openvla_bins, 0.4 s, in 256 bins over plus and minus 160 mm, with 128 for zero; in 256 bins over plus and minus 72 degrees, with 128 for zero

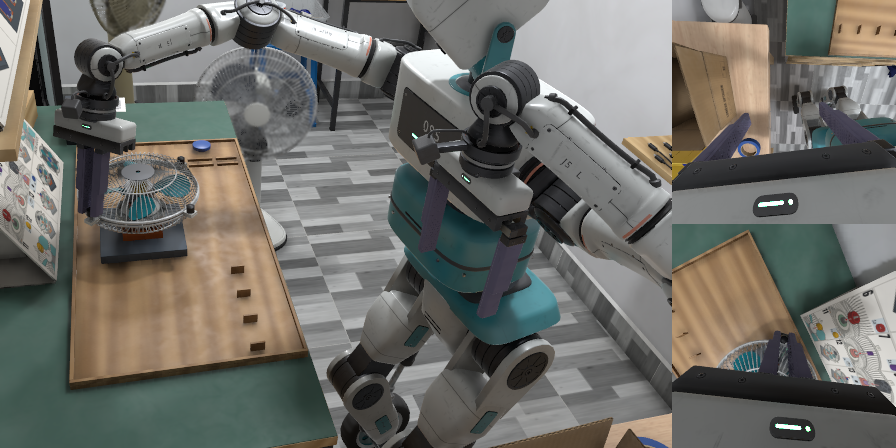R -432 -29 1205, -18 91 36, -94 -27 20, 14. L 159 65 903, -10 81 58, -45 -56 70, 128. Base. Camera 865, 10 -81 -58

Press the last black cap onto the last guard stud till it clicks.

128 130 129 128 128 128 0 128 128 128 128 128 128 255 128 128 128
